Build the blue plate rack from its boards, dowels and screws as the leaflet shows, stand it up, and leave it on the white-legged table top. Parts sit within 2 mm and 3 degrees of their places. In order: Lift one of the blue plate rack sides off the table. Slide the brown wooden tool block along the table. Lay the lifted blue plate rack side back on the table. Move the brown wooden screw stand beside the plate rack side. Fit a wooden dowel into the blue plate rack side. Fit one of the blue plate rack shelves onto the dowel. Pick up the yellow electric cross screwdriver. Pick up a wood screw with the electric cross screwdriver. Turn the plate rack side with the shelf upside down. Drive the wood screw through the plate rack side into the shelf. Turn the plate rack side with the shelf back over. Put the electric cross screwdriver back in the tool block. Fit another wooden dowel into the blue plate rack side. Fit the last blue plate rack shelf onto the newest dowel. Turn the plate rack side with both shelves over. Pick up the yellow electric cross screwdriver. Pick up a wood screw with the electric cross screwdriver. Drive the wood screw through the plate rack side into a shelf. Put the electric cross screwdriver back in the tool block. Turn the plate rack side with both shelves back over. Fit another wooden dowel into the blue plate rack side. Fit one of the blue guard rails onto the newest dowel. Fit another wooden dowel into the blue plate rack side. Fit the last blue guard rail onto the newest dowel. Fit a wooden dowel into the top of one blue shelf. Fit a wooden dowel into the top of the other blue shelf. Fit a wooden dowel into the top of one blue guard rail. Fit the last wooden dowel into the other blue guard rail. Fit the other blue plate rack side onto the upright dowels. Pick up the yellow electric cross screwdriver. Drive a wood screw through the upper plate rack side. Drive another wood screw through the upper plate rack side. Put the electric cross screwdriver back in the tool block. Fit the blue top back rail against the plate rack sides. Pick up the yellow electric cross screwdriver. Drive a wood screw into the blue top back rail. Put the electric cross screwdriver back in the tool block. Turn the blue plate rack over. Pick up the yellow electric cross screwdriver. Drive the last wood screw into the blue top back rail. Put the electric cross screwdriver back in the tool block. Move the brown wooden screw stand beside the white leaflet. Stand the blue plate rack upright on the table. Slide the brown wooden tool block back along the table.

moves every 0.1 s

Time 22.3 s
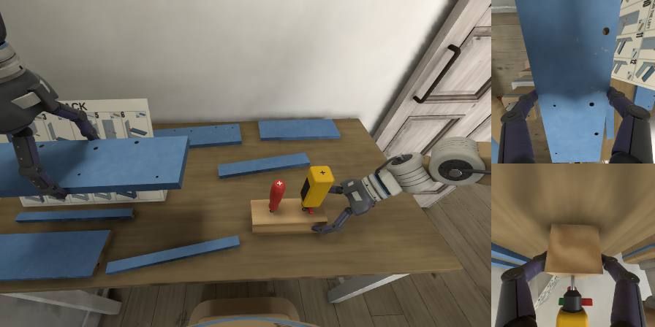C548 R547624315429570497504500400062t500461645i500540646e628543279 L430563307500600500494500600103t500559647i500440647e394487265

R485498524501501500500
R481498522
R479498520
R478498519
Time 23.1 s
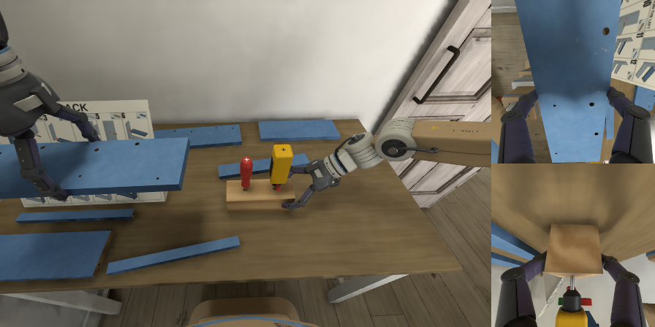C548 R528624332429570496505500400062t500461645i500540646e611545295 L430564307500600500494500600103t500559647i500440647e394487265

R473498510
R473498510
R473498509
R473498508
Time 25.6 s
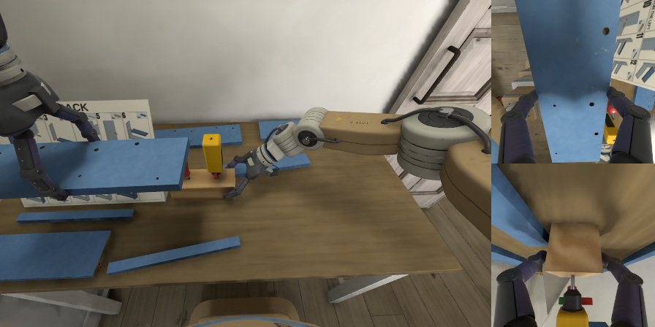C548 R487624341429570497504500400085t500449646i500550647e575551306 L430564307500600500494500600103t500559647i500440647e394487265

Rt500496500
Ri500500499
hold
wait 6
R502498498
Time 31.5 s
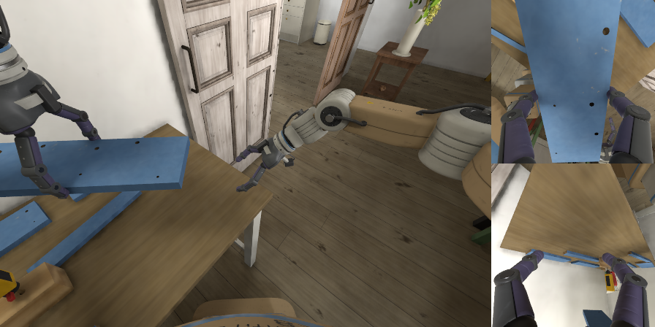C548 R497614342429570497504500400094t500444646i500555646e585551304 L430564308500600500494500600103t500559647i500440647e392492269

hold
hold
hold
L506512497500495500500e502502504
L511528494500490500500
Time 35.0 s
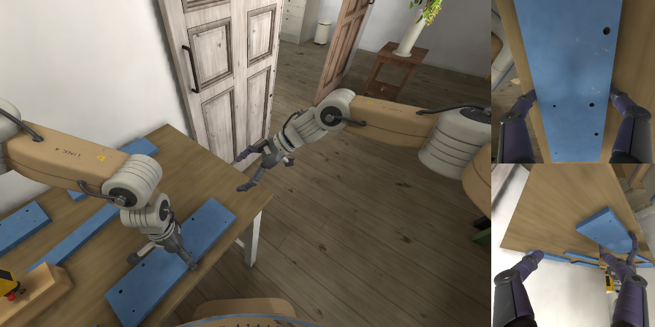C548 R497614343429570497504500400094t500444646i500555646e585551305 L455645297500600501423500564111t500563646i500436647e412542299

Lt500504500i500497500
Lt500501500i500500499
Lt500498500i500502499
hold
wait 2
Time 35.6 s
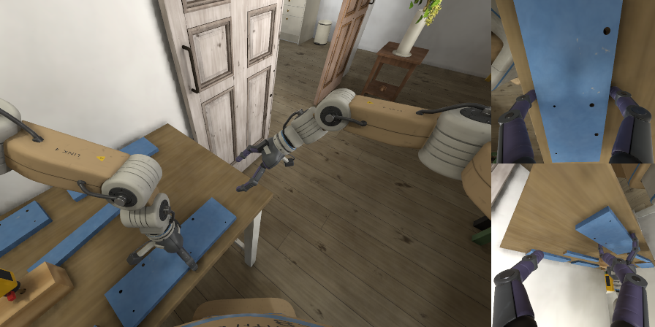C548 R497614343429570497504500400094t500444646i500555646e585551305 L455645297501600501423500564114t500566646i500435646e412542299

L501490499e502490501
L501482499
L501478499
L500480499
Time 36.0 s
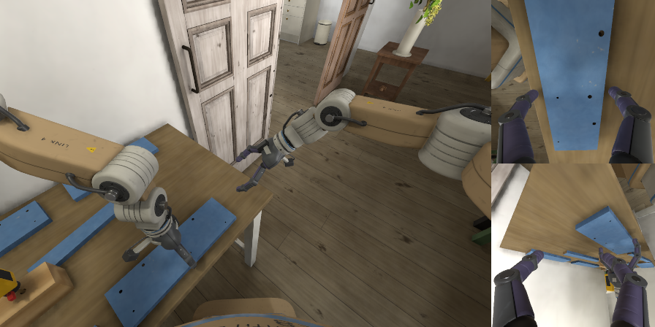C548 R497614343429570497504500400094t500444646i500555646e585551305 L455638297501600501423500564114t500566646i500435646e411537299

L499487499
hold
L500498499
hold
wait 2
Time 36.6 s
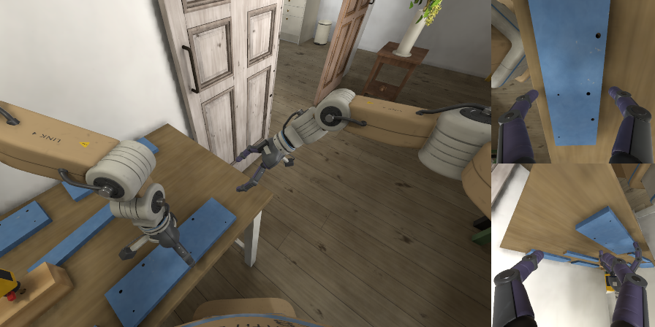C548 R497614343429570497504500400094t500444646i500555646e585551305 L455636297501600501423500564114t500566646i500435646e411535299

L485497500500489500500t500489500i500512500
L468495502501476499500i500513500
L454493504501468498500t500491500i500512500
L447492506501463498500t500495500
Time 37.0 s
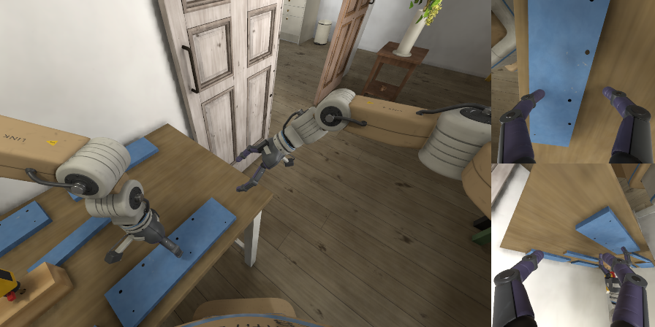C548 R497614342429570497504500400094t500444646i500555646e585551305 L443634298502600502408501539091t500555646i500447646e397534293

L444490508501459497500t500495500e448494464
L445489511501459497500t500496501i500516500e453492461
L445489512501460497500t500501500i500501500
L446489512500461497500t500495500i500508500
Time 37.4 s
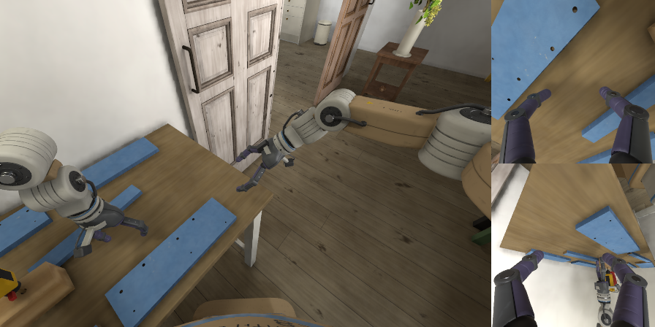C548 R498615343429570497504500400094t500444646i500555646e585551305 L419630303505600505403506479077t500551647i500457647e376532276

L446488513500461497500t500499500i500493500e474507464
L445488513500460497500
L445489512499460496500t500502500
L447489510499461496500
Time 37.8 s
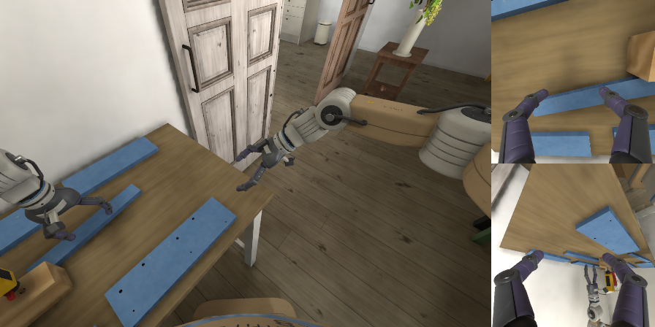C548 R498614343429570497504500400094t500444646i500555646e585550305 L395625309508599508432511427082t500550646i500451647e366534261

L445490508499460496500
L445491506499460496500
L445492502499460495500
L445494498499459495500
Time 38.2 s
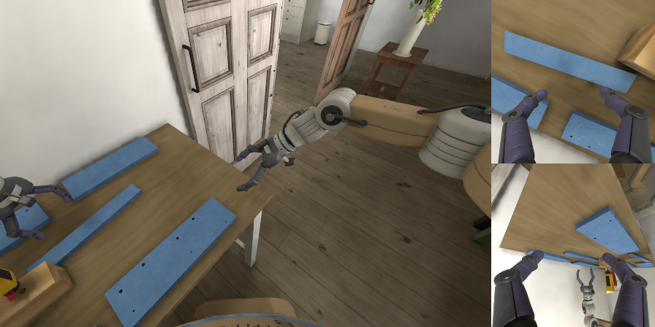C548 R498614343429570497504500400094t500444646i500555646e586550305 L371622312511599511487512402083t500551646i500451647e363535253

L444496492498459495500e500500497
L446498488497460495500e501500503
L446500483497460494500e503503506
L449502478497462494500e503505509
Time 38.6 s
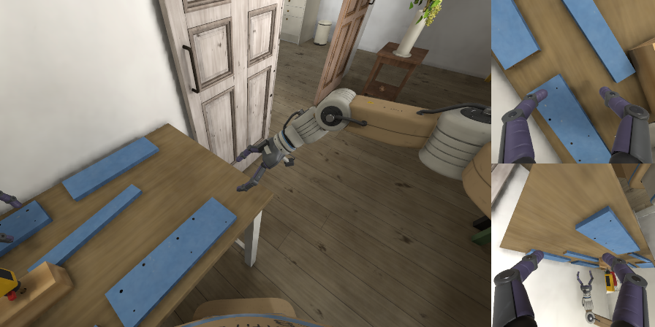C548 R498614343429570497504500400094t500444646i500555646e586551305 L346622308513598514548506413083t500551646i500451647e363536252

L458502478498469496500
L469503480498476497500
L483502487499486499500
hold
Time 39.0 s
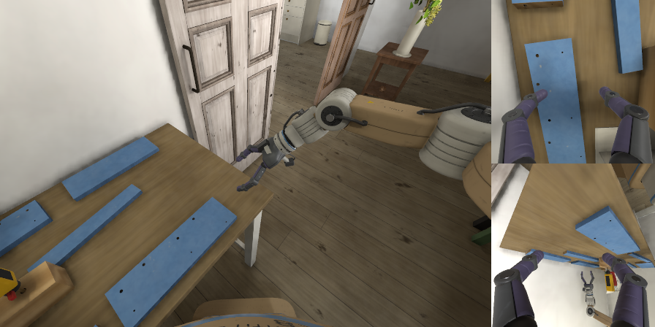C548 R498614343429570497504500400094t500444646i500555646e586551305 L332624300514598516576500436083t500551646i500451647e364539255

L501498499
hold
hold
L502498499500500500500
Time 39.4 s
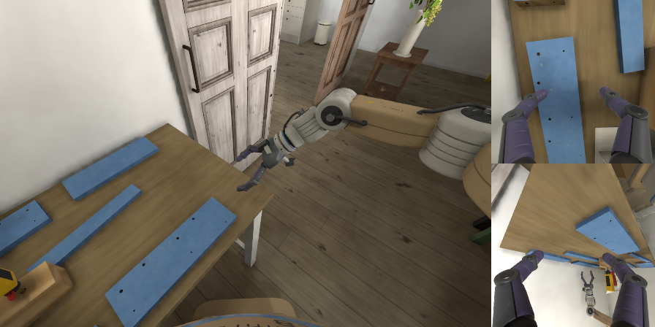C548 R498614343429570497504500400094t500444646i500555646e586550305 L332624300513598516577500436083t500551646i500451647e364539255

hold
B499501499
B495504499
B490509500
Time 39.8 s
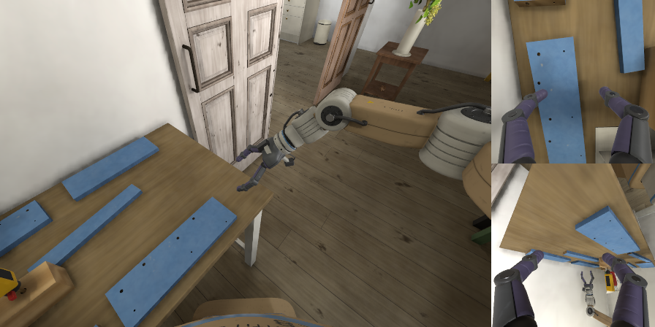C548 R498614343429570497504500400094t500444646i500555646e585550304 L331624300513598516577500436083t500551646i500451647e363539255

B485514500
B480518500
B476522500
B470527500
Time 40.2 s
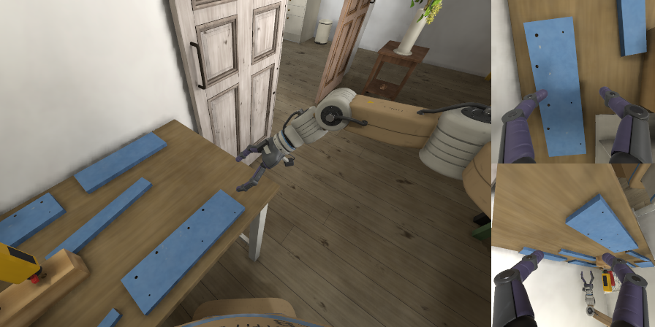C548 R497614342429570497504500400094t500444646i500555646e585550304 L331624300513598516577500436083t500551646i500451647e363539255

B467530500
B464533500
B460536500
B458537500
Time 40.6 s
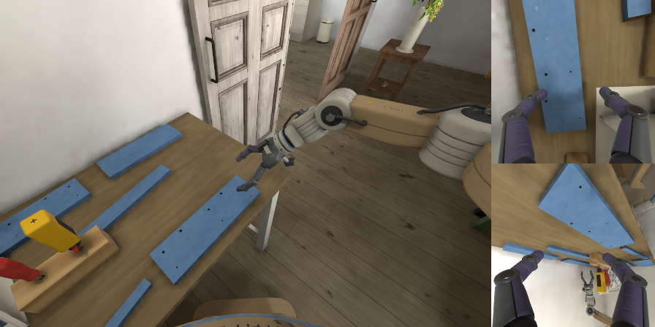C548 R498614342429570497504500400094t500444646i500555646e585550304 L331624300513598516577500436083t500551646i500451647e364539255

B457539500
B455541500
B455541500
B455541500
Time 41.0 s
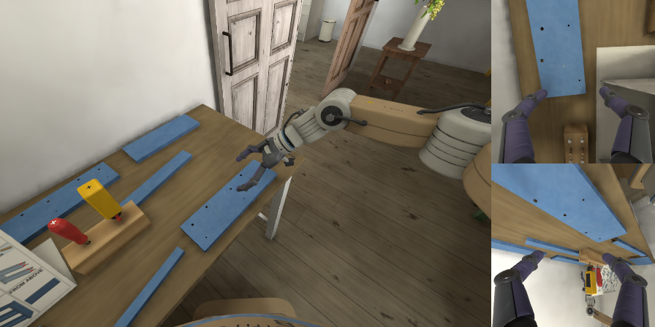C548 R498614343429571497504500400094t500444646i500555646e586551305 L332624300513598516577500436083t500551646i500451647e364539256

B455540500
B457539500
B459538500
B463534500
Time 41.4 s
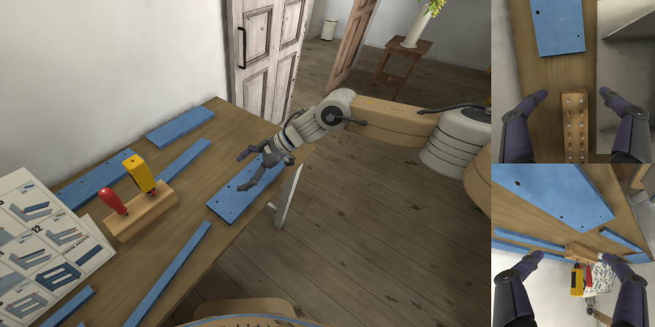C548 R498614343429570497504500400094t500444646i500555646e584551303 L332624301513598516577500436083t500551646i500451647e362539254

B466530500
B469527500
B473524500
B479520500
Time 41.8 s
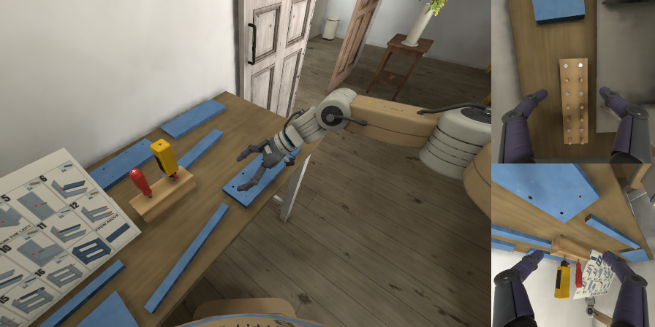C548 R498614343429570497504500400094t500444646i500555646e585551304 L332624301513598516577500436083t500551646i500451647e363539255

B483516500
B488511500
B493506500
hold
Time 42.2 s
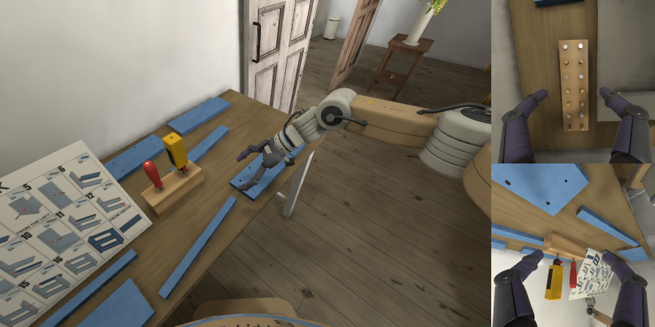C548 R498614343429571497504500400094t500444646i500555646e586551305 L332624301513598516577500436083t500551646i500451647e365539256

hold
L502498498
hold
hold
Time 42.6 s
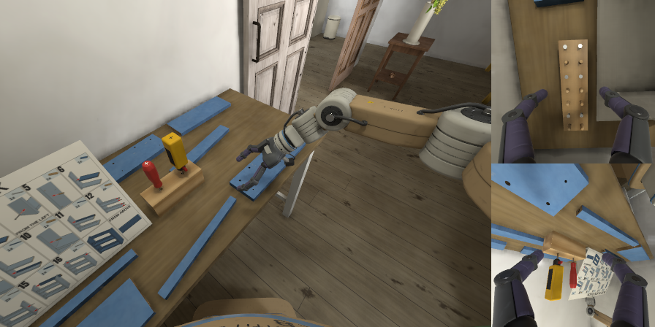C548 R498614343429570497504500400094t500444646i500555646e586551305 L332624300513598516577500436083t500551646i500451647e364539255

hold
hold
L501507496
L500515494
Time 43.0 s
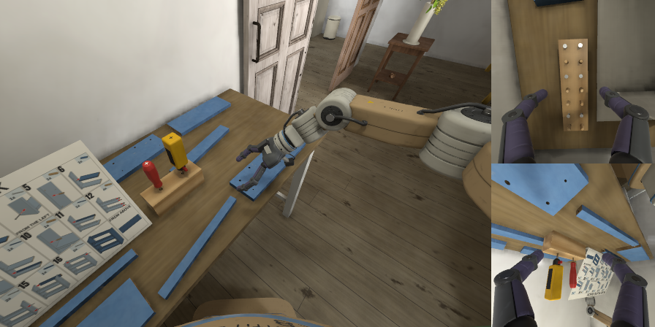C548 R498614343429570497504500400094t500444646i500555646e586550305 L331625300513598516577500436083t500551646i500450647e364539255

L499519493
L500519495
L501518497
L501517498
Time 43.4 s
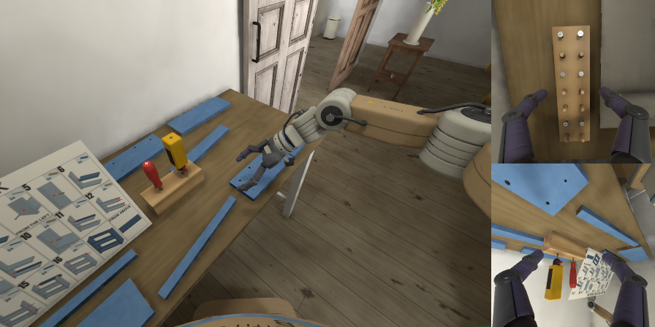C548 R498614343429571497504500400094t500444646i500555646e586550305 L331634298514598516577500436083t500551646i500450647e364544256

L502514499
L501511499
L501505499
hold
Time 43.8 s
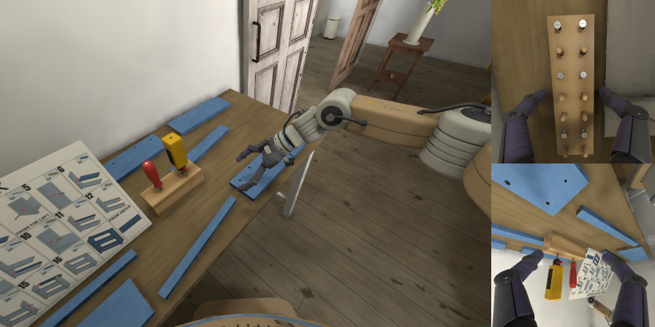C548 R498614343429571497504500400094t500444646i500555646e586550305 L331640298514598516577500436083t500551646i500450647e366548258

hold
hold
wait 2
L503497498
L504496497
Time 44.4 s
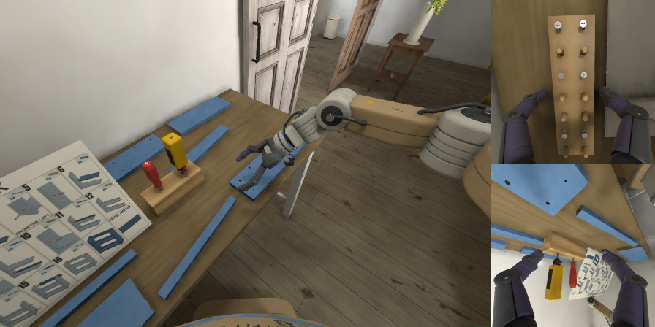C548 R498614343429570497504500400094t500444646i500555646e586551305 L331640299513598516577500436083t500551646i500450647e365548257

L503497498
hold
hold
Lt500493500i500505500
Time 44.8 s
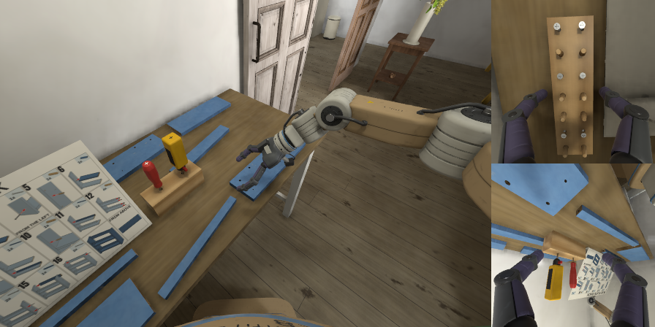C548 R498614343429570497504500400094t500444646i500555646e586550305 L331640299513598516577500436083t500551646i500450647e365547257

hold
Li500505500
Lt500499500i500505500
Li500505500
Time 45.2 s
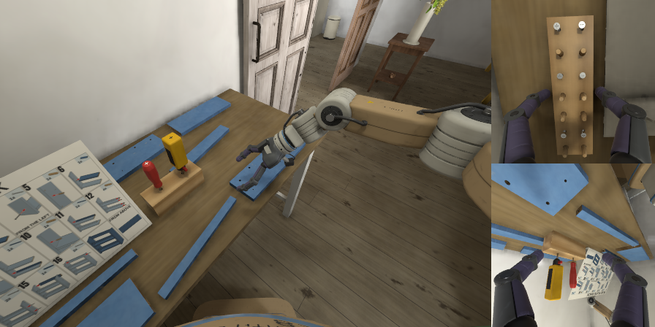C548 R498614343429570497504500400094t500444646i500555646e586550305 L331640298513598516577500436071t500544646i500456647e365547257

Lt500499500i500505500
Lt500496500i500505500
Li500505500
Lt500496500i500505500
